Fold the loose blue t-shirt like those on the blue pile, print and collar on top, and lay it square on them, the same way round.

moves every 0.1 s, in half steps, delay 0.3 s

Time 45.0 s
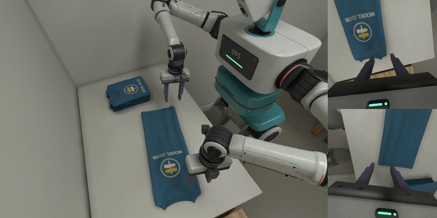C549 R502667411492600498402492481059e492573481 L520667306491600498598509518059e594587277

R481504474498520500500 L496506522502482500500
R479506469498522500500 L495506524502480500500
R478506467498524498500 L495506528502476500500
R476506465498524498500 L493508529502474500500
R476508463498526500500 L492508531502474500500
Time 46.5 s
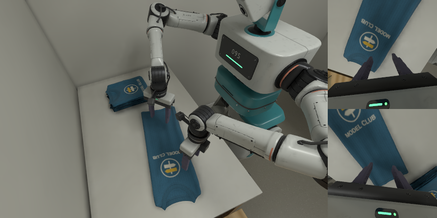C549 R485672385495600501412495546070e489579453 L516672328493600497565507576070e575585284

R483508456498532500500 L492508537504468500500
R485508458498530500500 L492508535502468500500
R486508460498530500500 L492508535502470500500
R488508462498530500500 L492508533502470500500
R488508462498528500500 L492508531502470500500e476496519
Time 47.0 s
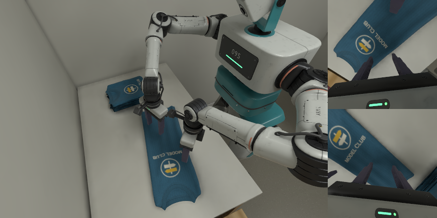C549 R479675373497600501431497572070e491584441 L514675339494600498538505592070e566586289

R490508465498526498500e514516461 L492508531504474500500
R492508467498526498500e516512462 L494506532504476500500
R491506469498524500500 L495506528502476500500
R493506471500522500500 L495506526502478500500
R493506475500520500500 L495506524502480500500
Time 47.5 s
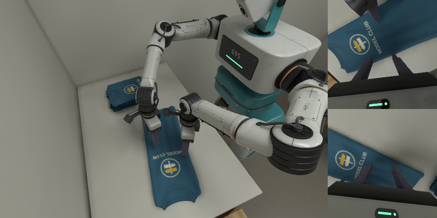C549 R476677362498600501454499589070e494589430 L511677349495600498509503600070e558586294

R495506477498516500500 L496506520502482500500
R496504481498514500500 L496504518500486500500
R496502485500512502500 L496502514500490500500
R497502492500506502500 L499502508500494500500
hold
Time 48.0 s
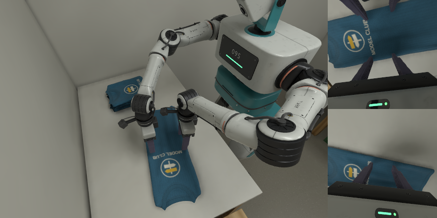C549 R473679353500600500476500597070e499594421 L510679356495600499486501599070e553587299

R500500500
hold
R500502500
R500510500 L498508500
R500516500 L496518500502500500500
R498518500500500498500 L496524498
